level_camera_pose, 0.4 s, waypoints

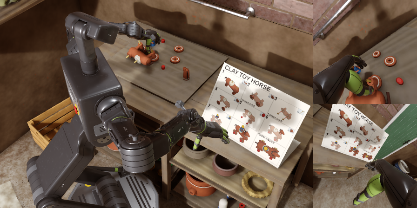R 168 1162 974, 0 100 0, 91 0 41, 96, tips 15 -12 123, 21 106 124, 4 106 125, -13 107 122, -28 104 102. L -54 1246 1728, 13 98 13, -54 18 -82, 65, tips 15 -7 124, 24 -87 125, 7 -87 125, -10 -40 66, -21 -39 59. Base. Camera 1359, -2 70 72, 100 3 0
R542790494500600500591500541096t500500500i500500500m500500500r500500500l500500500 L487812682513598513446518418065t500500500i500500500m500500500r500500500l500500500 B500500500

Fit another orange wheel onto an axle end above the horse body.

R542791493500600500591500541096 L516824681500600501468501405065m500499500
